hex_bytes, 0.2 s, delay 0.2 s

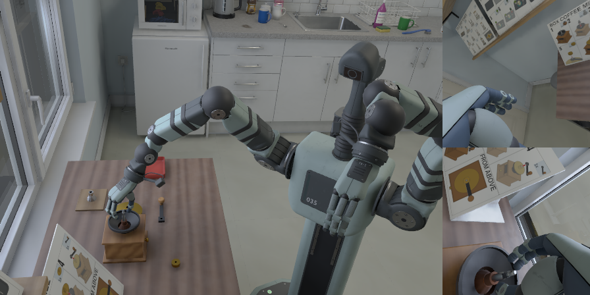R -249 870 948, 0 100 1, -78 1 -62, 29, tips 13 19 104, 20 62 105, 5 60 105, -8 34 55. L 263 518 592, 0 100 0, 57 0 82, 81, tips 13 10 103, 18 -89 104, 3 -89 105, -11 -90 102. Base. Camera 1023, 4 54 84, 100 -7 0

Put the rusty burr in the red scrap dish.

7FC7F68728088057E5B887FE7DA81A80A7EC80D8007EB8187FA80080F800800800800800800000800800800800800800800800800800800800800800800
